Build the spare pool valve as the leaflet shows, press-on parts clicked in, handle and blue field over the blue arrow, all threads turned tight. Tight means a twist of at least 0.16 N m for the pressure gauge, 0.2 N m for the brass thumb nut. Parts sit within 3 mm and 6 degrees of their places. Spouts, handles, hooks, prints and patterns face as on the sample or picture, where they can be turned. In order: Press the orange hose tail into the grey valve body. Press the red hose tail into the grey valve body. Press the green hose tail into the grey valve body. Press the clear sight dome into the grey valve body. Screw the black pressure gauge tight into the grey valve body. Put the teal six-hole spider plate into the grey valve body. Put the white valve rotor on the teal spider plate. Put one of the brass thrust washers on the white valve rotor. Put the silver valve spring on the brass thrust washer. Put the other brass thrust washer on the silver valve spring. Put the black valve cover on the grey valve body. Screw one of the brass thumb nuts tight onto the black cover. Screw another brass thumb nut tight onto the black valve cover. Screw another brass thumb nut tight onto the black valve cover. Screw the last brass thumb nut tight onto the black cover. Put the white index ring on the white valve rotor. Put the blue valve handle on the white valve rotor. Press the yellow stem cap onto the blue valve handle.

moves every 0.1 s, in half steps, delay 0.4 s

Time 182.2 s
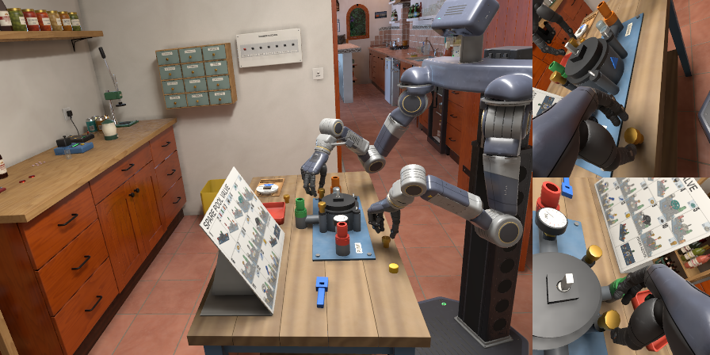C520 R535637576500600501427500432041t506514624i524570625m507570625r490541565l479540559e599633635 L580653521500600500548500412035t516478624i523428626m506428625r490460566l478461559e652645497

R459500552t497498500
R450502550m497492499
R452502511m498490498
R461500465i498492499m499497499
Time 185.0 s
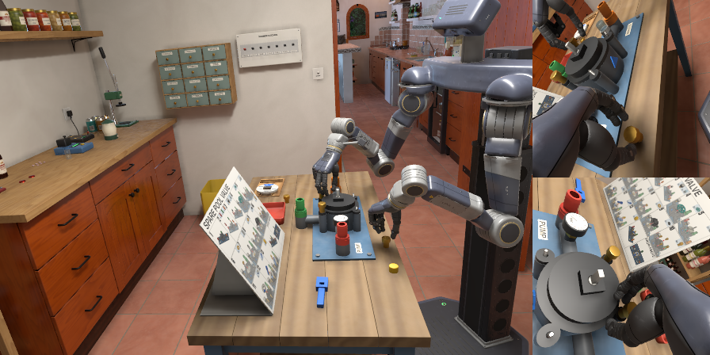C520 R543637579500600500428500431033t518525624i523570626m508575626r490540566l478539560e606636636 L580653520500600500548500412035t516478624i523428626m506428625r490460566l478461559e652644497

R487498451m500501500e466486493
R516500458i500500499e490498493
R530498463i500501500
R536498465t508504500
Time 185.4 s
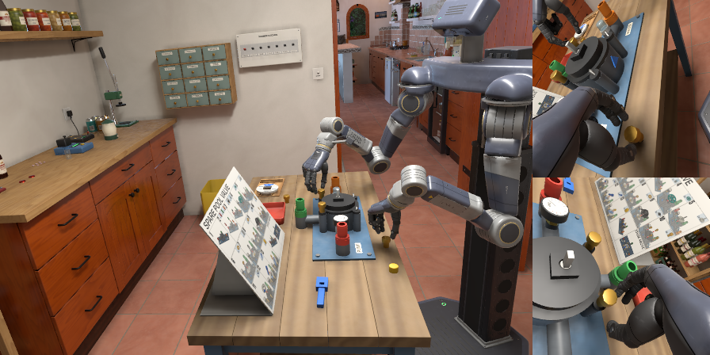C520 R533638583500600500428500431032t515523624i524571626m506569625r490540566l478539560e599632637 L580653521500600500548500412035t516478624i523428626m506428625r490460566l478461559e652644497

R535500485t513509500
R526500510t510512500
R515500516t502504500
Rt498500500
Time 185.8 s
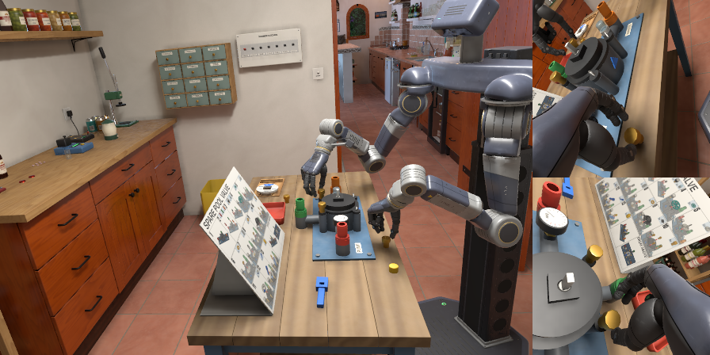C520 R535638576500600500427500431041t506514624i524570625m506570625r490540566l478539560e599633636 L580653521500600500548500412035t516478624i523428626m506428625r490460566l478461559e652645497

Rt497498500
R501498501
R506498500t499499500
R521498503
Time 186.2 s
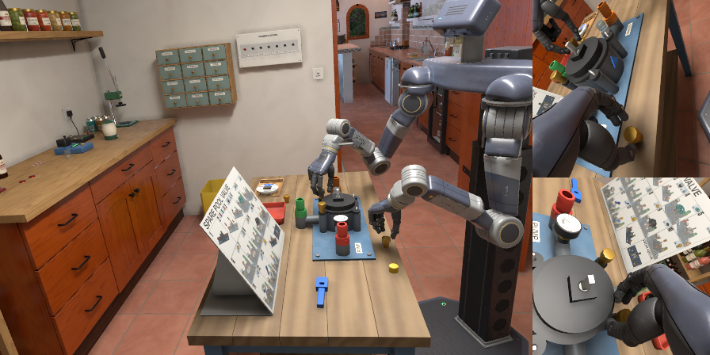C520 R540638577500600500427500431030t518525624i524571625m506571625r490540566l478539560e602635635 L580653520500600500548500412035t516478624i523428626m506428625r490460566l478461559e652645496

R535498509
R513498525
R478498539
R458500551m499496500
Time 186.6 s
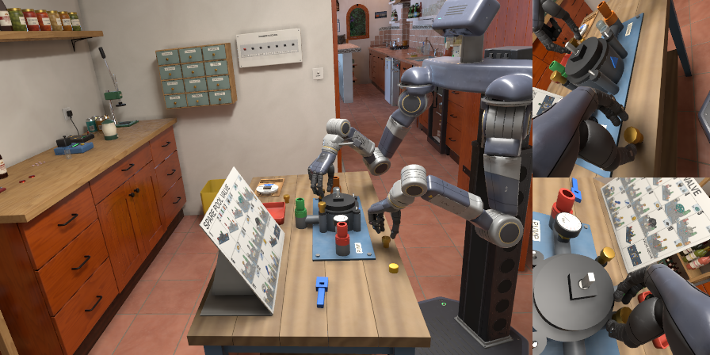C520 R541638577500600500427500431032t515523624i524571625m506571625r490540566l478539560e604636635 L580653521500600500548500412035t516478624i523428626m506428625r490460566l478461559e652645496

R450502550m498490499
R452500511i498495499m499489498
R461498465i498491499m500497499
R487498448i500498500m500501500
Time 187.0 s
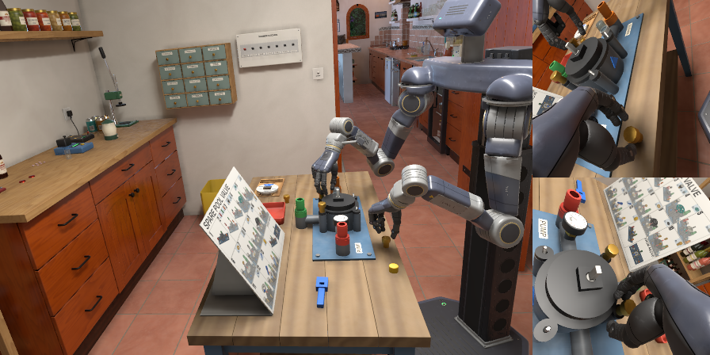C520 R541637581499600500428499430037t515523624i524571626m508580627r490540566l478539560e605636637 L580653520500600500548500412035t516478624i523428626m506428625r490460566l478461559e652645496

R516500458e491498492
R532498464
R541500467t508504500
R555500487t512509500
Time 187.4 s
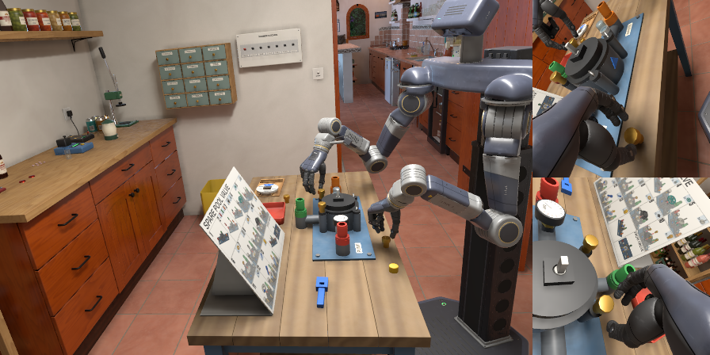C520 R532638581500600500428500431031t515523624i523570625m506568625r490540566l478539560e598632637 L580653521500600500548500412035t516478624i523428626m506428625r490460566l478461559e652645497

R558498519t509511500
R524498543t502503500
R481500548t498499500
R458500551
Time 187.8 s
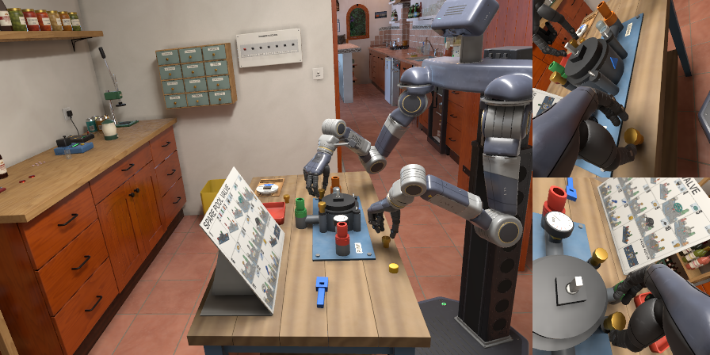C520 R538638575500600500428500431036t513519624i524570626m506570625r490540566l478539560e601635635 L580653521500600500548500412035t516478624i523428626m506428625r490460566l478461559e652645497

R450502550m498491498
R452502511i498496499m499490498
R461500465i498492498m500498499
R487498451i499498499m500501500e467484495
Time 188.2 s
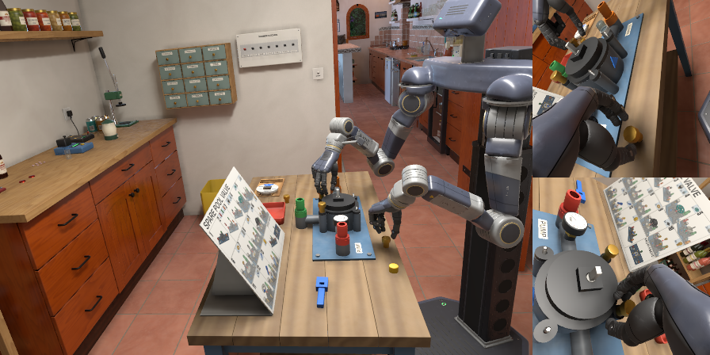C520 R541637581499600500428499430036t516524624i524571626m508579627r490540566l478539560e605636637 L580653520500600500548500412035t516478624i523428626m506428625r490460566l478461559e652645496

R516498458
R530498463
R541498467t508504500
R556498488t512509500
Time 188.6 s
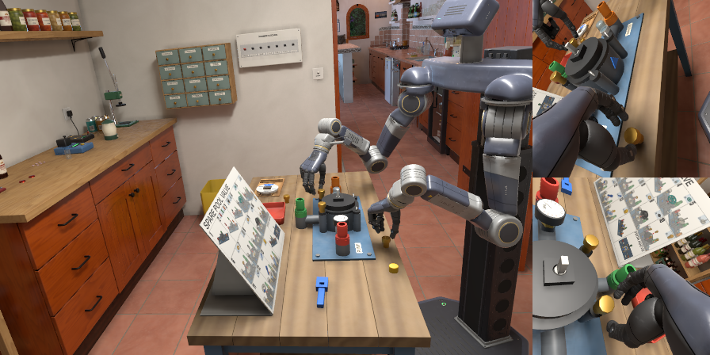C520 R532638581500600500428500431031t515523624i524569625m506569625r490540566l478539560e598632637 L580653521500600500548500412035t516478624i523428626m506428625r490460566l478461559e652645497

R558500519t509511500i501501501
R523500540t501503500
R481498548t498500500
R459500552t497498500
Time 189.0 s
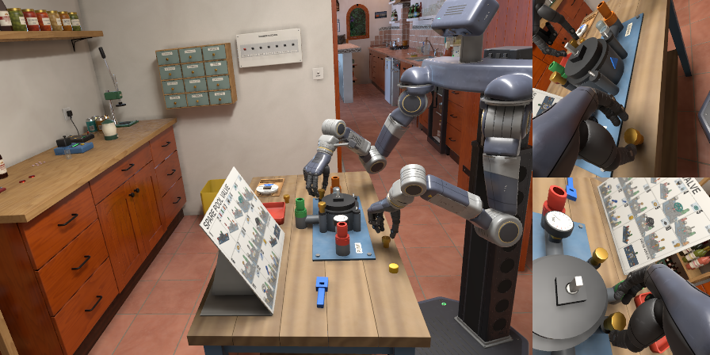C520 R538638575500600500428500431036t513519624i523569625m506570625r490540566l478539560e602635635 L580653521500600500548500412035t516478624i523428626m506428625r490460566l478461559e652645497

R450502550m498491499
R452500511i498495499m499490498
R461498465i497491498m500497499
R489498450i499498500m500501500e466486493
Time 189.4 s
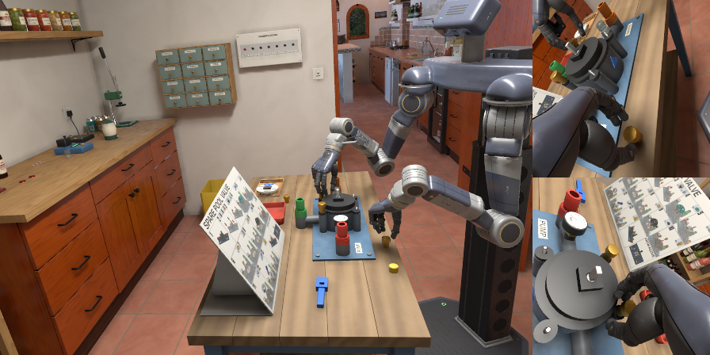C520 R541638581499600500428499430036t516524624i524571626m508579627r490540566l478539560e605635637 L580653520500600500548500412035t516478624i523428626m506428625r490460566l478461559e652645496

R516498458
R530498463
R541498467t508504500
R559498488t515506501
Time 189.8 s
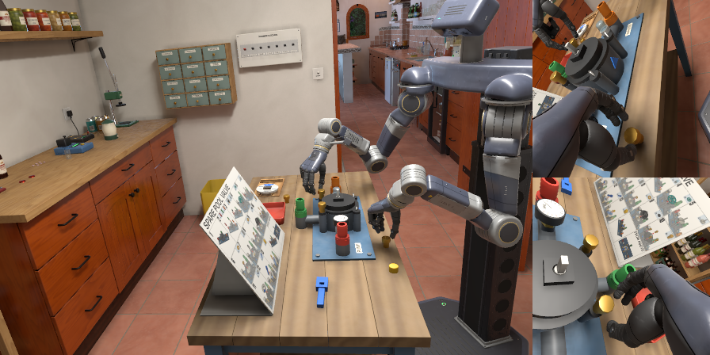C520 R532638581500600500428500431031t515523624i523569625m506569625r490540566l478539560e598632637 L580653521500600500548500412035t516478624i523428626m506428625r490460566l478461559e652645497

R562498515t515511500
R525500538t504503500
R480500546t499500500
R456500552t496499500
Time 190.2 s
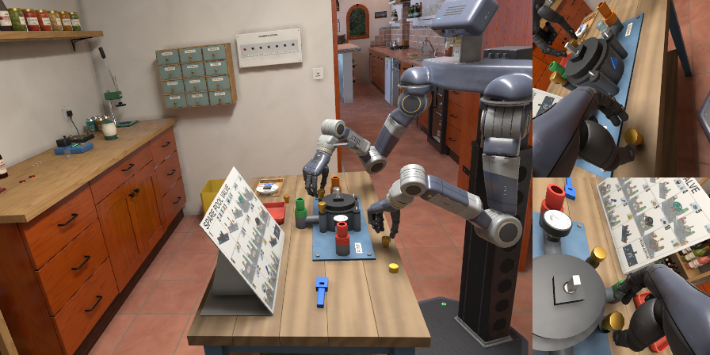C520 R538638575500600500428500431037t511518624i523570626m506570625r490540566l478539560e602635635 L580653521500600500548500412035t516478624i523428626m506428625r490460566l478461559e652645497

R452500554t497499500m498492498
R463500526m499490498
R481500488i498491498m500497499
R504498466i500497499m500501500e484492497
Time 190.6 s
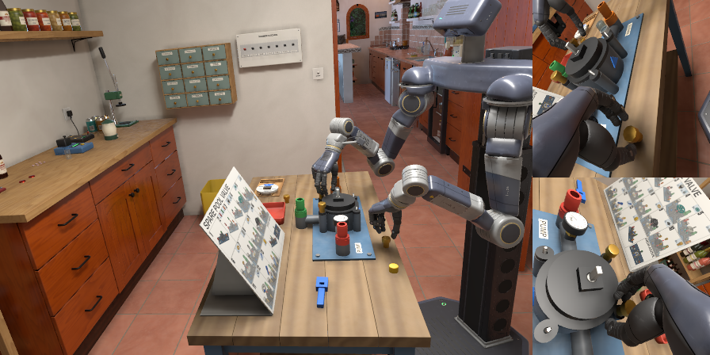C520 R541638581499600500428499430035t517524624i524571626m508579627r490540566l478539560e605636637 L580653520500600500548500412035t516478624i523428626m506428625r490460566l478461559e652645496

R522498463i501500500
R520498478i500501500
Ri500501500
hold
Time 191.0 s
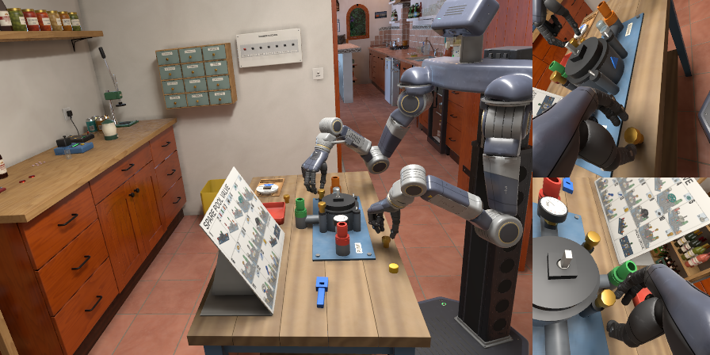C520 R534638584500600500427500431030t515524624i523569625m506569625r490540566l478539560e601633638 L580653521500600500548500412035t516478624i523428626m506428625r490460566l478461559e652645497

hold
hold
R503498500500504500500t500504500i500497500m500497500
R503498500500506500500t500505500i500496500m500496500
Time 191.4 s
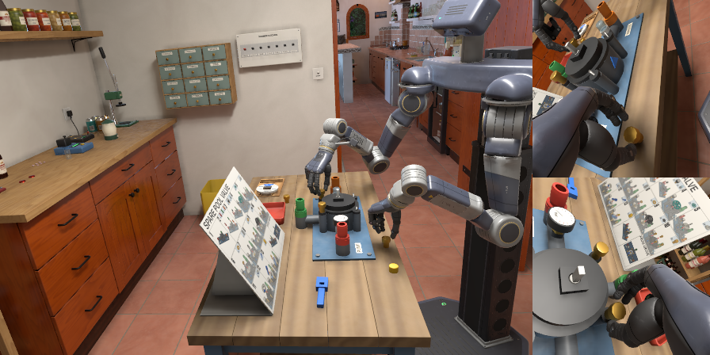C520 R537638580500600500427500431032t515524624i524570625m506571625r490540566l478539560e602634637 L580653521500600500548500412035t516478624i523428626m506428625r490460566l478461559e652645497

R501498499500506500500t500505500i500496500m500496500
R501500499500506500500t500504500i500496500m500496500
R503500500500508500500t500499500i500496500m500496500
R503498500500512500500i500496500m500496500
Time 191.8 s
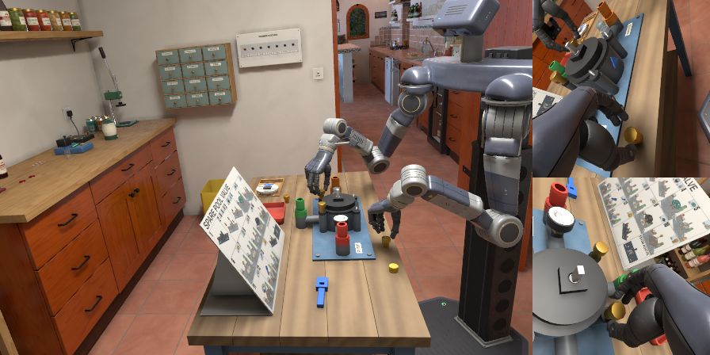C520 R537638580500600500426500433029t515525624i524569625m506569625r490540566l478539560e602634637 L580653521500600500548500412035t516478624i523428626m506428625r490460566l478461559e652645497

R501498499500522500500t500501500i500501500m500501500
R501500499500536500500t501514497i499495499m500495498r500500499l501501499
R503500500501554501500t503527491i498489496m500490495r500500497l501500497
R503500500501570501500t504535485i498485494m499485493
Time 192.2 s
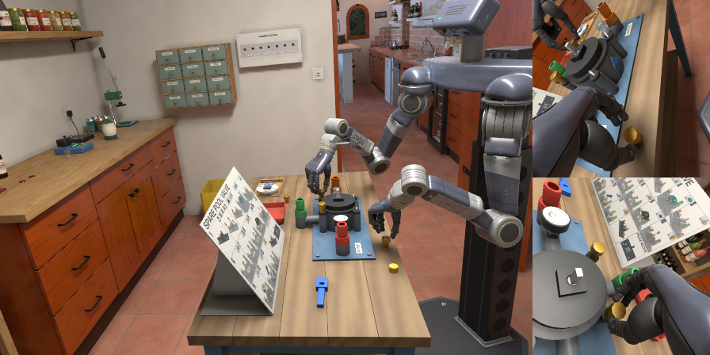C520 R537638580500600500422500437023t515527625i524564625m506565625r490540566l478539560e602635636 L580653521500600500548500412035t516478624i523428626m506428625r490460566l478461559e652645497

R500498500500578500500t505532486i498485494r500500497l501500497e479500473
R500498500500580500500t507532487i498485495m499483493r500500497l501500497
R499498501501580501500t510531487r500500497
R500498503500576500500t512531487r500500497l500500498
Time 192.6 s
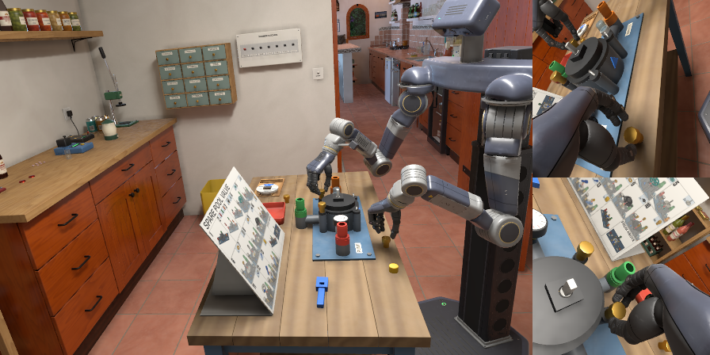C520 R537638580500600500406500466018t513530624i524563625m507564625r490540564l479539558e603637631 L580653521500600500548500412035t516478624i523428626m506428625r490460566l478461559e652645497

R500496503499558501500r500500497l500500498
R501496501499536501500t515532486m498482492l500500498e493504459
R500494500500524500500e521520428
R503498503501518499500t517532486i496488495r500501498l500501499e530520427
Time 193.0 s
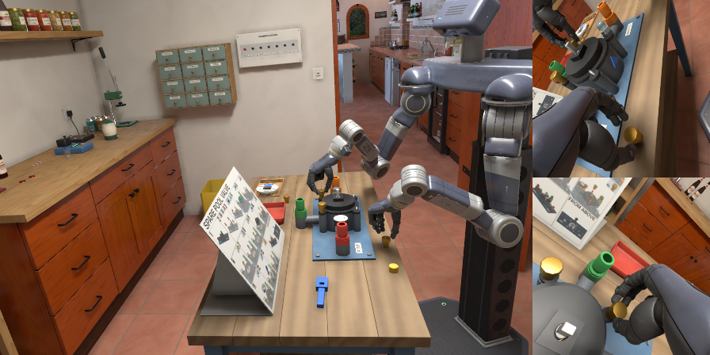C520 R537638579500600500403500524016t508531623i525560624m507564625r490540561l480539555e595635624 L580653521500600500548500412035t516478624i523428626m506428625r490460566l478461559e652645496

hold
Rt518532486i496486494m501484492l500501499
Rt519532486r499501499l500501499
hold
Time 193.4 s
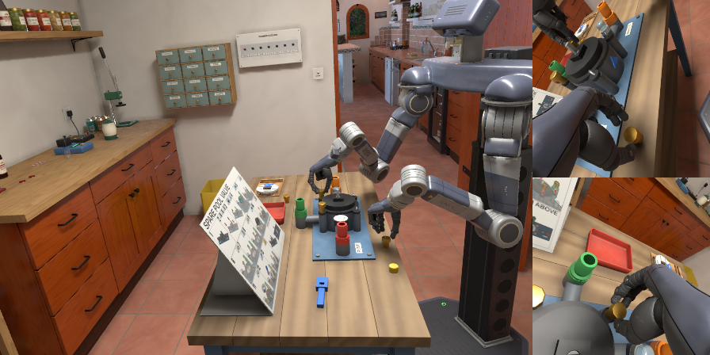C520 R537638579500600500413500548015t507531623i525560625m505563625r491540558l479539553e599638611 L580653521500600500548500412035t516478624i523428626m506428625r490460566l478461559e652645497

L501506501
Rt519533485m498484492r500502499l500501499 L500516500
L500522500
Rt520533485i495484493 L501522501
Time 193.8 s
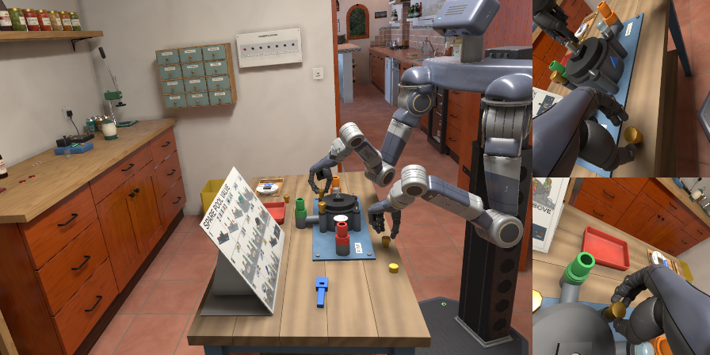C520 R537638580500600500413500550016t509531623i526561625m507563625r490541557l479541552e599638611 L580653521500600500548500412035t516478624i523428626m506428625r490460566l478461559e652645497

L501516501
L501508501
hold
hold
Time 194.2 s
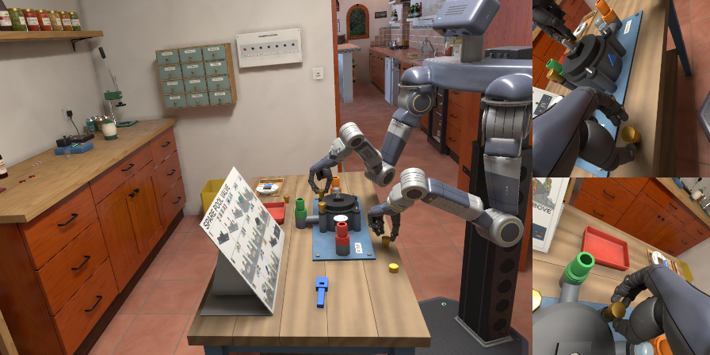C520 R537638580500600500413500550015t509531623i526561625m505563624r490543556l478542551e599638611 L580657521500600500548500412035t516478624i523428626m506428625r490460566l478461559e654645499

hold
Rt512518495i498491497m501493497 Lt499495500i500506500m500505500
R501492499t500501500i500499500m500499500e498500487
R500476497t500498500i500501500m500501500e507502456 Li500506500m500505500
R500462500t500498500i500503500m499503500e514500427 Lt500496500i500506500m500505500
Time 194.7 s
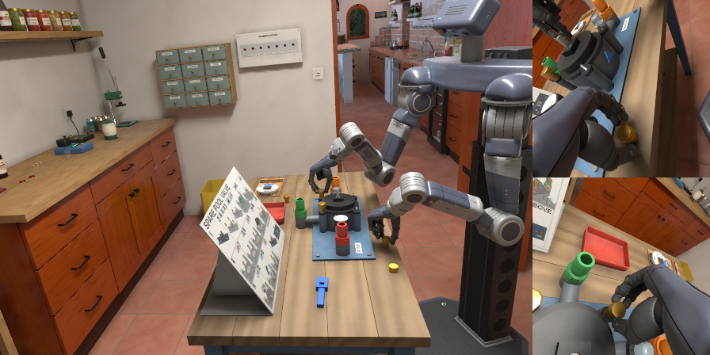C520 R537638580500600500413500550016t510531624i525562625m505562624r490543556l478542551e599638611 L580659521500600500548500412035t516478624i523428626m506428625r490460566l478461559e655645500

R492460515500492500500t500497500i500504500m500504500e511498440 Lt500496500i500506500m500505500
R477466541500478500500t502491500i500509500m500509500r500499502l500499501e495496482 Lt500496500i500506500m500505500
R457484566501464501500t504493500i499507500m501506500r500498506l501498505 Lt500501500i500501499m500502500
R444514584501454501500r500499505l500498504 Lt501493499i500504499m500502499
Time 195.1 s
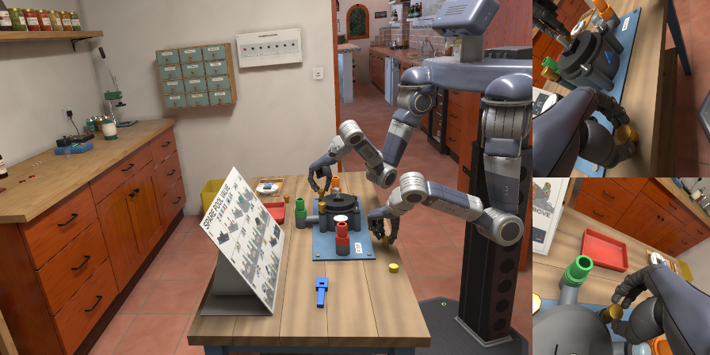C520 R537633580500600500414500550019t510529624i525563625m505563624r490543556l478542551e601638602 L580659521500600500548500412024t515473624i523435626m506434625r490460566l478461559e655645500

R440532591500448500500t503499501m501501501r500499503l501499506 Lt502487497i499505498m500503498r500500497l501499498
R440536591499446501500r500498504 Lt502483495i499508497m500505497
R438538590500446503500t501500500l501500504 Lr500500497l501499497
R438540590500444503500r500499503l500500502 Li498510498m500507498r500500497
